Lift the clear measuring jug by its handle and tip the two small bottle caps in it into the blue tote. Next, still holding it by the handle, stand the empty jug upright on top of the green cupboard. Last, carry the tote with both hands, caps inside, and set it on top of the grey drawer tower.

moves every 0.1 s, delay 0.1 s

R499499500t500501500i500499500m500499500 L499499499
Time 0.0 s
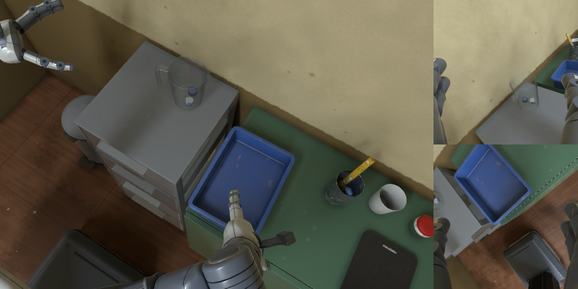C567 R523670277520590538534530411126t500425646i512574647m488574647e489626247 L420664387596507526522533408126t500575645i512426647m488426647e355662347

R495502506501499499500t500509500i500491500m500491500
R490507516502497496500t500512500i500488500m500488500
R484511527502495494500t500511500i500489500m500489500
R479514535503494493500t500508499i500490499m500490499
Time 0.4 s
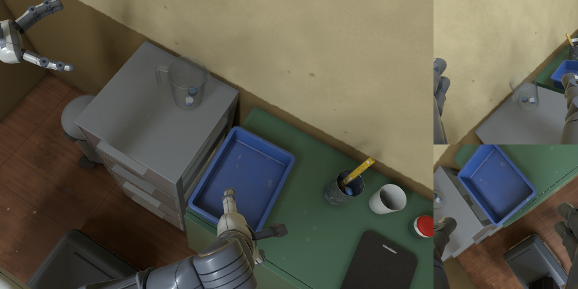C567 R520672282522589540538531413111t500435646i512564647m488564647e487628249 L420664387596507526522533408126t500575645i512426647m488426647e355662347

R479516541504494491500t500507500i500489500m500489500
R481517545504493491500t500506500i500489500m500489500
R485516548504493491500t500506500i500488500m500488500
R488516549504493492500t500507500i500489500m500489500
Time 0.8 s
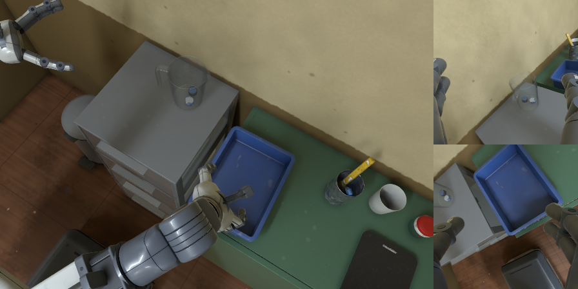C567 R512680301528584547550529418091t500443646i512551647m488551647e476636259 L420664387596507526522533408126t500575645i512426647m488426647e355661347

R487515549504493492500t500508500i500489500m500489500
R485514549505494492500t500508500i500488500m500488500
R482514548505494492500t500509500i500488500m500488500
R480515546504494492500t500509500i500488500m500488500
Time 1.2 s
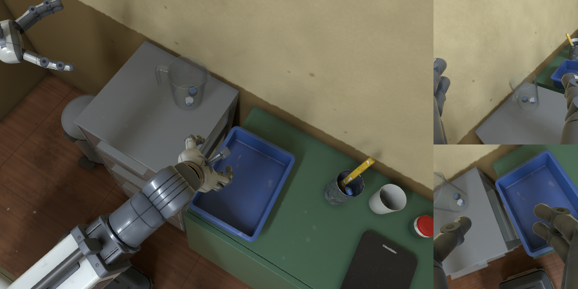C567 R507687323533577554561527425068t500452646i512538647m488538647e469645273 L420664387596507526522533408126t500575645i512426647m488426647e355661347

R477515545504494492500t500509500i500488500m500488500
R474515544504493492500t500510500i500488500m500488500
R471515542504493492500t500512500i500494500m500494500
R468516539504494492500t500512500i500495500m500495500
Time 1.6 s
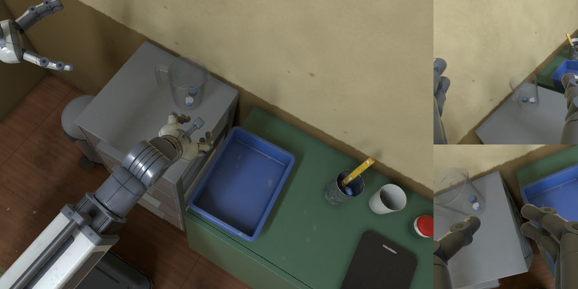C567 R496694343536570562571522433043t500463646i512524647m488524647e460654285 L420664387596507526522533408126t500575645i512426647m488426647e355661347

R466516537504494492500t500513500
R464516536504493492500t500503499i500495499m500495499
R462518533504492491500t500509497i500491497m500491497
R461519530505492491500t500504499i500498499m500498499
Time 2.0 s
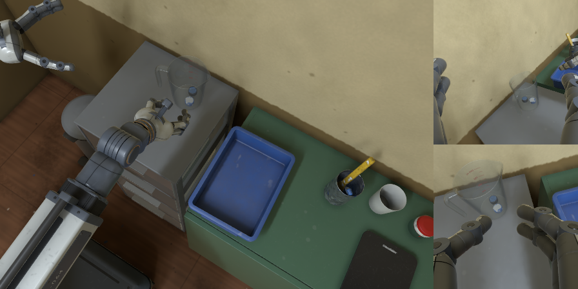C567 R482701360538562569579516441028t500475645i512519646m488519646e448663295 L420664387596507526522533408126t500575645i512426647m488426647e355661347

R460520528505492490500t500510498i500496499m500496499
R460523527505492490500t500500501i500505501m500505501
R465524528505491490500i500504501m500504501
R473523531504492490500
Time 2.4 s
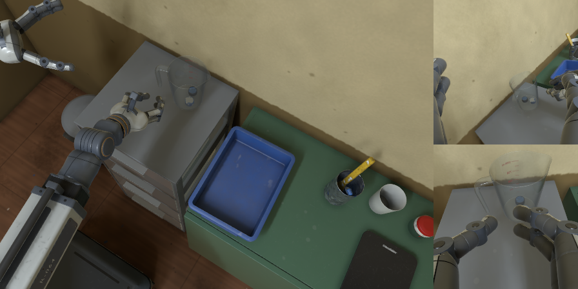C567 R465711373538551577588507452019t500481644i512517646m488517646e435676302 L420664387596507526522533408126t500575645i512426647m488426647e355661347

R482521532503494493500t500498501i500502501m500502501
R490518531502496497500
R497514526501498499500
R502510521
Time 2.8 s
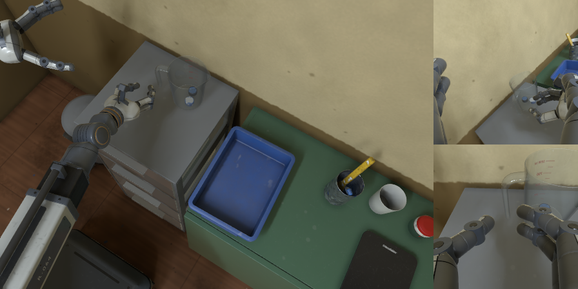C567 R458720387536544582591500459025t500478645i512520647m488520647e430687312 L420664387596507526522533408126t500575645i512426647m488426647e355661347

R503506513
R502502505
hold
hold
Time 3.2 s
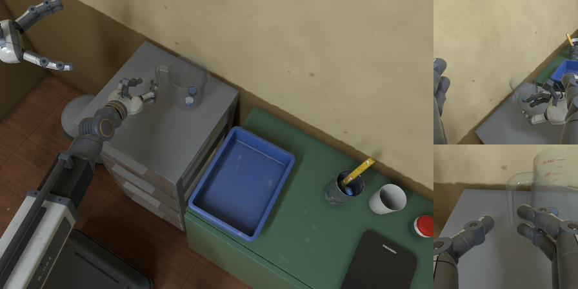C567 R459723392536544582591500460025t500478646i512520647m488520647e431690319 L420664387596507526522533408126t500575645i512426647m488426647e355662347

hold
hold
R500497498
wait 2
R500499501
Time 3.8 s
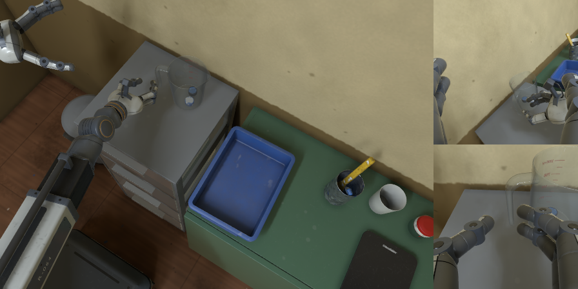C567 R459722392536544582591500460025t500478646i512520647m488520647e431690318 L420664387596507526522533408126t500575645i512426647m488426647e355662347

R505502509
R510506518500501499500
R512509522
R510510521
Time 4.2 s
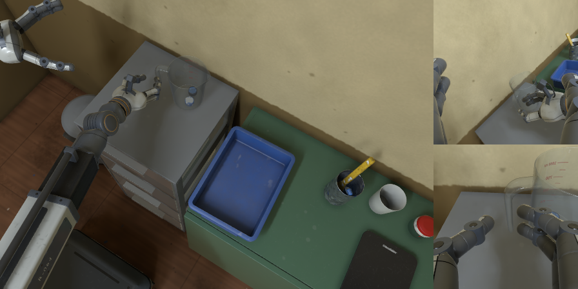C567 R462725398537544582591499459025t500478646i512520647m488520647e433691323 L420664387596507526522533408126t500575645i512426647m488426647e355662347

R508508516
R506506512
R503503506
hold
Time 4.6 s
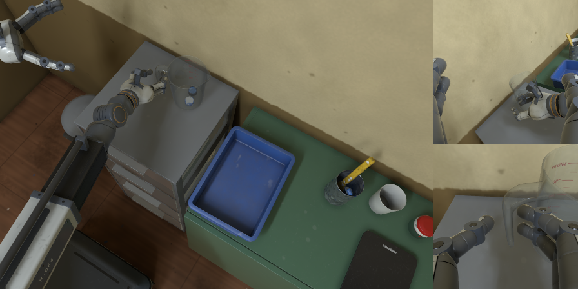C567 R466728405537544582591499459025t500478646i512520647m488520647e436695331 L420664387596507526522533408126t500575645i512426647m488426647e355661347

hold
Rt500504500i500496500m500496500
Rt500505500i500495500m500495500
Rt500505500i500495500m500495500
Rt500505500i500495500m500495500
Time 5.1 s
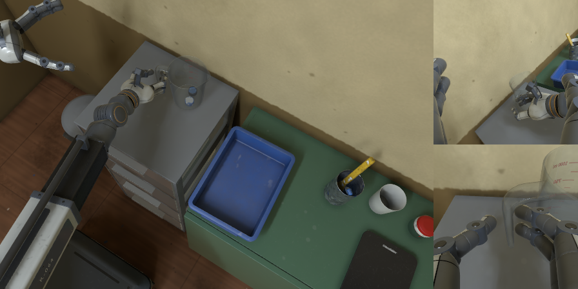C567 R466728405537544582591499459018t500482646i512517647m488517647e437696331 L420664387596507526522533408126t500575645i512426647m488426647e355662347

Rt500505500i500495500m500495500
Rt500505500i500495500m500499500
Rt500505500i500495500
Rt500505500i500494500
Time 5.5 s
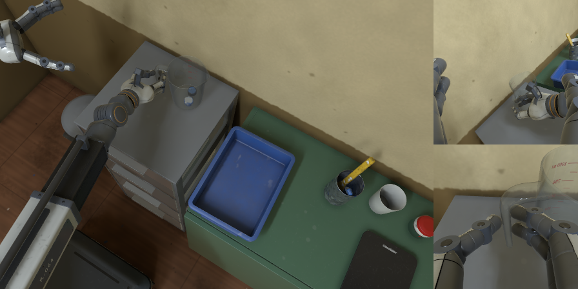C567 R466728405537544582591499459009t500487646i512512647m488514647e437696331 L420664387596507526522533408126t500575645i512426647m488426647e355662347

Rt500504498i500496498m500496498
Rt500511494i500490495m500489496
Rt500519490i500484492m500483494
Rt500521488i500483491m500483493
R500497499i500483492
R500492499t500520489
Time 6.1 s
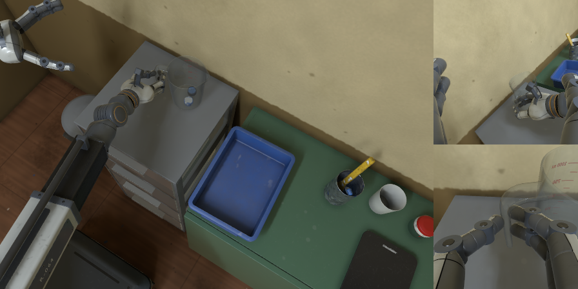C567 R466729405537544582591499459004t500490645i512510646m488512646e437696331 L420664387596507526522533408126t500575645i512426647m488426647e355662347

R499486499501500500500
R499479499
R500473499
R500469499i500481491m500486494
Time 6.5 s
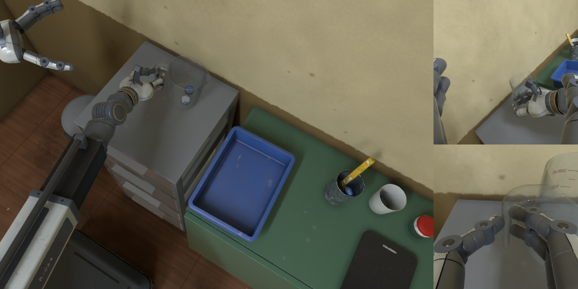C567 R466724405537544582591500459004t500490645i512511647m488511646e437692331 L420664387596507526522533408126t500575645i512426647m488426647e355662347

R500470499
R499481499
hold
R500498499
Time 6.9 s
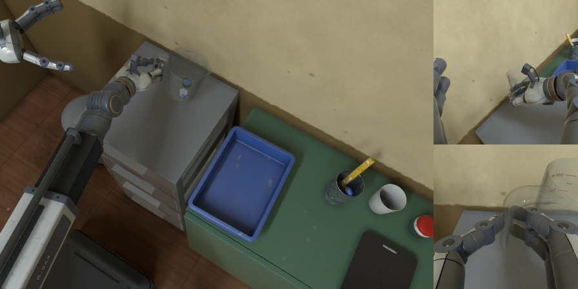C567 R466713405537544582591500459004t500490644i512512647m488511646e437683331 L420664387596507526522533408126t500575645i512426647m488426647e355662347

Rt500519490i500479490
R501497497500500500500
R504491488502502505500
R509485478503504511500
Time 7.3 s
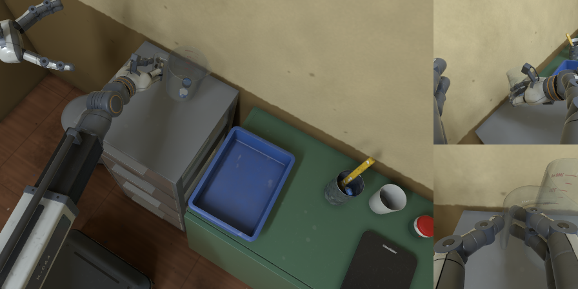C567 R466713404537544582591500459004t500490644i512512647m488511646e437683330 L420664387596507526522533408126t500575645i512426647m488426647e355662347

R513480472504504514500
R515477470505504515500
R516476470505505515500
R517478470505505515500
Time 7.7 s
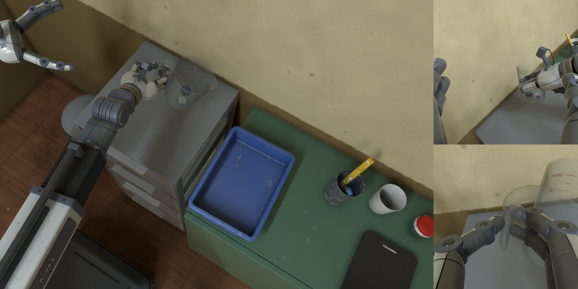C567 R471705394533545583586521454004t500490644i512512647m488511646e442676320 L420664387596507526522533408126t500575645i512426647m488426647e355662347

R518482470506505515500
R519485471506505515500
R520488471507504515500
R521491471507504515500
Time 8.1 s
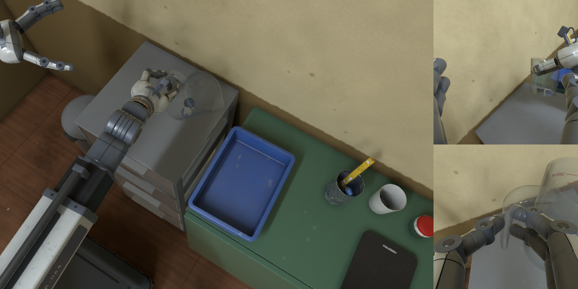C567 R478698381528545584575544451004t500490644i512512647m488511646e450670307 L420664387596507526522533408126t500575645i512426647m488426647e355662347

R522494471507505515500
R523495472507505515500
R523497472507505515500
R523499472507505515500
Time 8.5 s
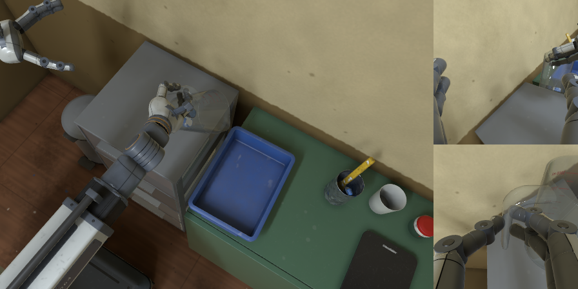C567 R488695369524542588559566453003t500490644i512511647m488511646e458669295 L420664387596507526522533408126t500575645i512426647m488426647e355662347

R523500472508505514500
R524501472508505514500
R524502473508505514500
R522503475508504513500
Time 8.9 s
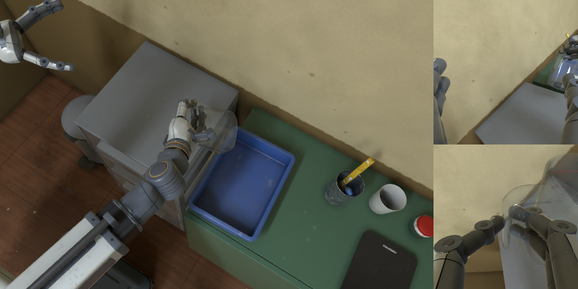C567 R498695357522536591539582458003t500490644i512511647m488511646e467672284 L420664387596507526522533408126t500575645i512426647m488426647e355662347

R513502484505503508500
hold
R499498500500500500500
R499498500
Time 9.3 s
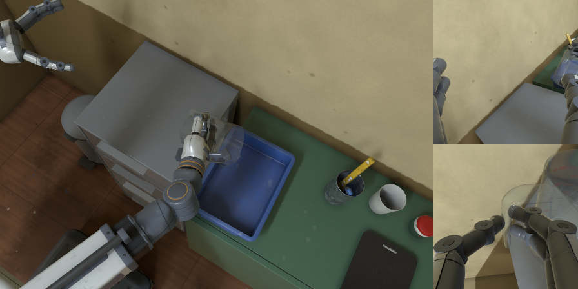C567 R504697350522532592526589463003t500490644i512511647m488511646e472675278 L420664387596507526522533408126t500575645i512426647m488426647e355662347

R501499498501500501500
R509501489504502506500
R517503480508504512500
R521503477510504514500
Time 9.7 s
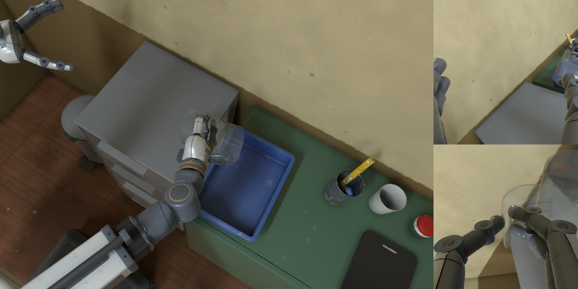C567 R505697349521530593522591465003t500490644i512511647m488511646e473676276 L420664387596507526522533408126t500575645i512426647m488426647e355662347

R521502478510504514500
R520501481510505514500
R519501484511505513500
R518502485511505513500
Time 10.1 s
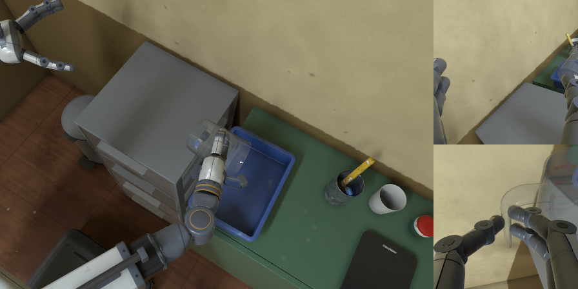C567 R515698340522520595500598479003t500490645i512510646m488511646e480682268 L420664387596507526522533408126t500575645i512426647m488426647e355662347

R517503486511505513500
R516505486511505513500
R516507486511505513500
R515508485512504513500
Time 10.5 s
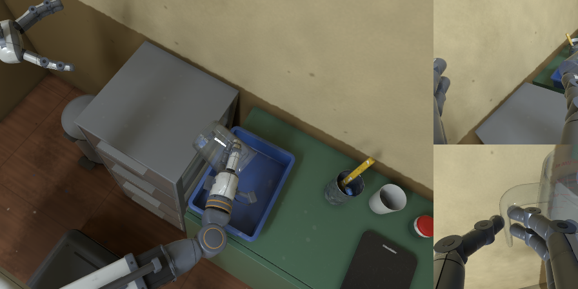C567 R522700333527509596480598497003t500490645i512510646m488512646e485689263 L420664387596507526522533408126t500575645i512426647m488426647e355662347

R515508484513503513500
R516508483513501513500
R516506483511500512500
R510503489507500507500
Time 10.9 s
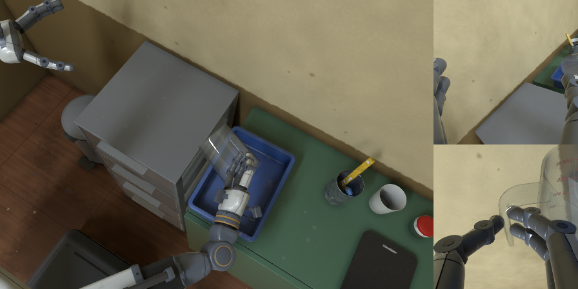C567 R530704327530496595461591516003t500490645i512509646m488512646e490698259 L420664387596507526522533408126t500575645i512426647m488426647e355662347

hold
L499499500
hold
hold
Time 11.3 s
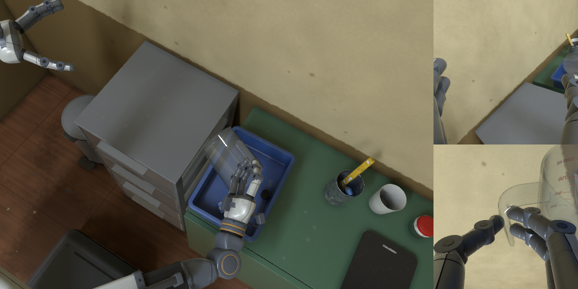C567 R532705324531492595456587521003t500490645i512509646m488512646e492701257 L420664387596507526522533408126t500575645i512426647m488426647e355662347

hold
hold
hold
R499498501501500501500
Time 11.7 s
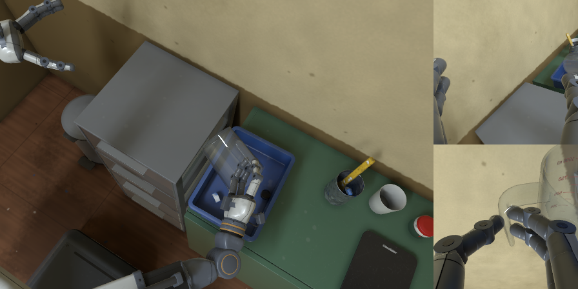C567 R532705324531493595456587521003t500490645i512509646m488512646e492701257 L420664387596507526522533408126t500575645i512426647m488426647e355662347

hold
R499499500
hold
hold
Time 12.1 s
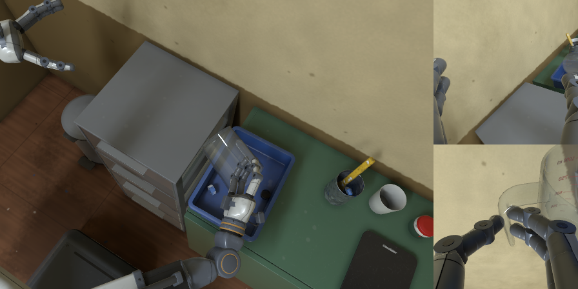C567 R532705324531492595455587522003t500490645i512509646m488512646e492701257 L420664387596507526522533408126t500575645i512426647m488426647e355662347

hold
Ri500483491m500484493
R499498499500500500500 Lt500497500i500503500m500503500
R497493501495499496500 L504502500499499501500t500489500i500511500m500511500
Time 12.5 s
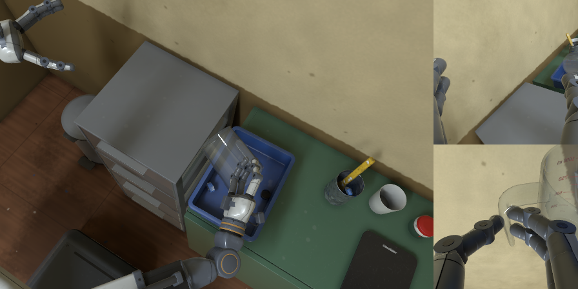C567 R532705324531492595455587522003t500490645i512509646m488512646e492701257 L420664387596507526522533408126t500575645i512426647m488426647e355662347

R496486503490499490500 L511507501497497502500t500488500i500512500m500512500
R497483503488499488500 L517512501495495503500t500489500i500511500m500511500
R499483501488498487500 L520515501494494504500t500492500i500511500m500511500
R502485498488498487500 L524517499494493505500t500494500i500511500m500511500
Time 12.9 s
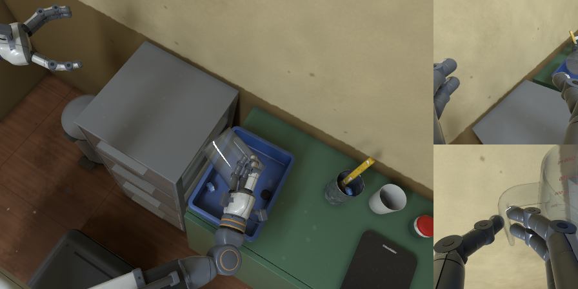C567 R531701325529501596466593510003t500490645i512509646m488512646e491694258 L425667388595511530525530408107t500563646i512438647m488438647e359662346

R505488496488498487500 L527519497493492505500t500495500i500511500m500511500
R507492494488498487500 L528521494492492505500t500495500i500511500m500511500
R508496492488498487500 L528522491492492506500t500493500i500511500m500511500
R510499490488498487500 L528522488491492506500t500492500i500511500m500511500
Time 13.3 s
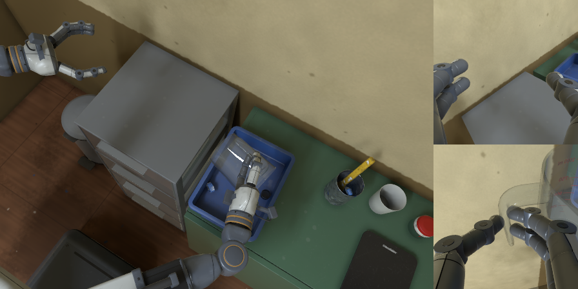C567 R533697324527513595485598490003t500490645i512509646m488512646e494684257 L436677387590522538533522408087t500556646i512451647m488451647e371665341

R511500489488498487500 L527521486491491506500t500491500i500512500m500512500
R512501488488498487500 L524522483492491506500t500491500i500512500m500512500
R513499487488498486500 L522522481492492506500t500491500i500505500m500505500
R514497485488498486500 L520522479491492506500t500492500i500505500m500505500
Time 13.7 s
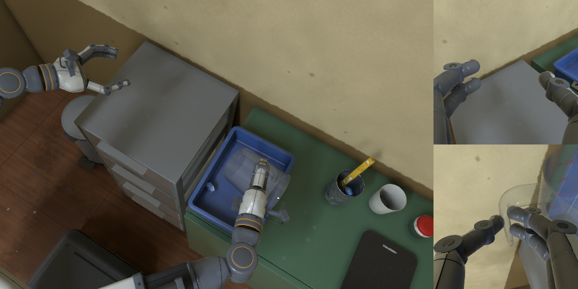C567 R538698320528526592505596472003t500490645i512509646m488511646e498679255 L448687381582535546543514411064t500546646i512465647m488465647e383667333

R515494485489498486500 L518522478491491506500t500489500
R516493484489498486500 L518522479491491506500t500499499i500503499m500503499
R516494483489498485500 L519522482491492506500t500492498i500508498m500508498
R515495484489498485500 L521522485492491507500t500498500i500501500m500501500
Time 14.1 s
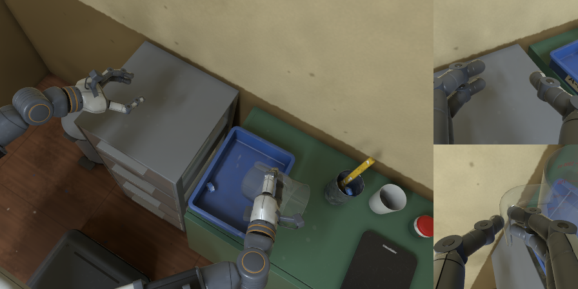C567 R545697313532535588525586456003t500490645i512510646m488511646e502674252 L457698372572548550553507416050t500536646i512469647m488469647e395668324

R515496484489498486500 L523523486492491507500t500490498i500505499m500505499
R515497483489498486500 L523522488491492506500t500498501i500497501m500497501
R515499483489498485500 L522520489491492505500
R514501483489499485500 L521518490493493505500t500502501
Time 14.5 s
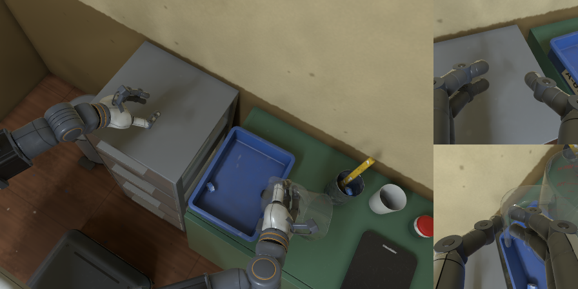C567 R553696306537542583544570444003t500490645i512510646m488511646e506669249 L467709366561561551563503422039t500530645i512473646m488473646e409671320

R514503483489499485500 L519517491494494504500
R513506484489498485500 L516515492496496503500i500499500m500499500
R511510486490498485500 L513513493498498501500
R510515486490498484500 L511510494499499500500
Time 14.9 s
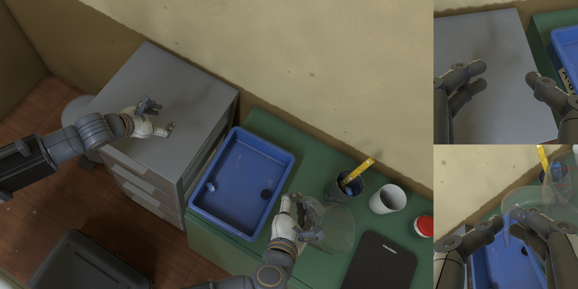C567 R559698298545547576560548436003t500490645i512510646m488511646e508669246 L475717362552569551570501428044t500531646i512470647m488470647e422673318

R509519487489498484500 L509508496
R508523488490499485500 L505505497
R506528489490499485500
R504532491490498484500
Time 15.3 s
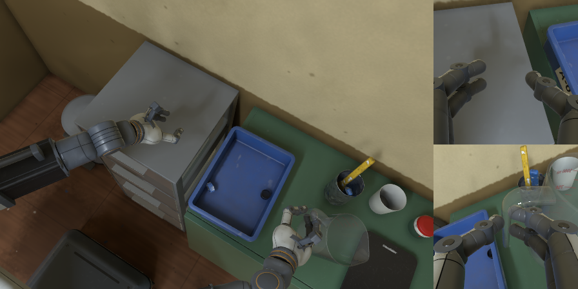C567 R564707293554546571570523432003t500490645i512511646m488510646e507677244 L480721360551569551570500429044t500532646i512470647m488470647e427677317

R502535493490498484500
R501536495491499486500
R499536497492499488500
R498532498495499493500
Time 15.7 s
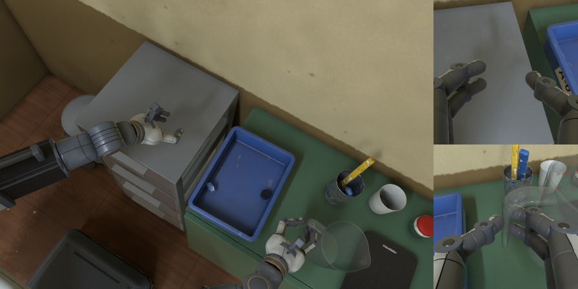C567 R566723289562543566574497432003t500490645i512511646m488510646e505691244 L480721360551569551570500429045t500532646i512470647m488470647e427677317

R498527499
R499521499499500499500
R499516500
R499508500
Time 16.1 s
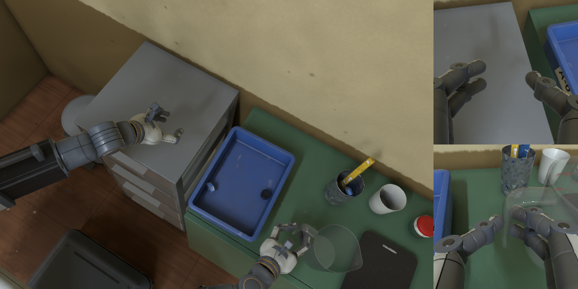C567 R566736289564542564574490433003t500490645i512511646m488510646e504702244 L480721360551569551570500429045t500532646i512470647m488470647e426677317

hold
R499499499
hold
hold
hold
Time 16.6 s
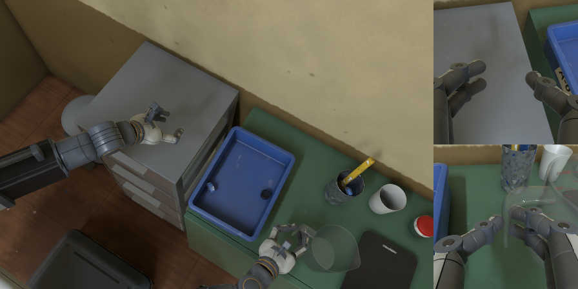C567 R566739289564542564574489433003t500490645i512511646m488510646e504704244 L480721360551569551570500429045t500532646i512470647m488470647e426677317

L499498500
L499497500
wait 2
R499499500t500517492i500483493m500488495
Rt500507497i500493497m500495498
Rt500499500i500501500m500501500
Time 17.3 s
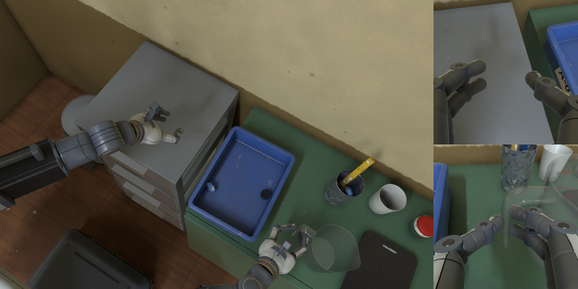C567 R566739289564542564574489433003t500490645i512511646m488510646e504704244 L480721360551569551570500429045t500532646i512470647m488470647e426676317

Rt500498500i500502500m500502500
Rt500497500i500503500m500503500
Rt500497500i500504500m500504500
Rt500492500i500508500m500508500
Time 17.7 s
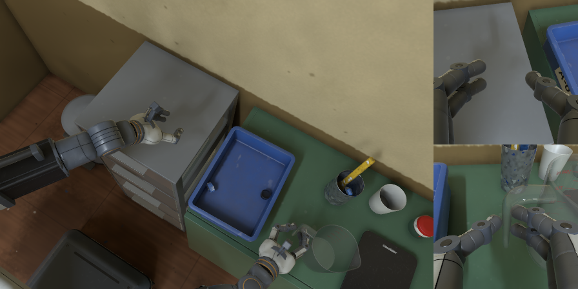C567 R566739289564542564574489433010t500487645i512514647m488513646e504704244 L480721360551569551570500429045t500532646i512470647m488470647e426676317

Rm500506500
Rt500494500i500504500m500505500
hold
L499499499
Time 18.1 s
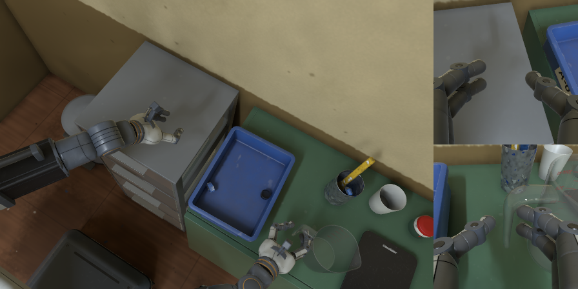C567 R566739289564542564574489433023t500479645i512520647m488520646e504704244 L480721360551569551570500429045t500532646i512470647m488470647e426676317

R496496497 L503500495500499500500
R492494493 L510501489500497500500
R487491489 L516501482500495500500
R484488486 L520500477500494500500
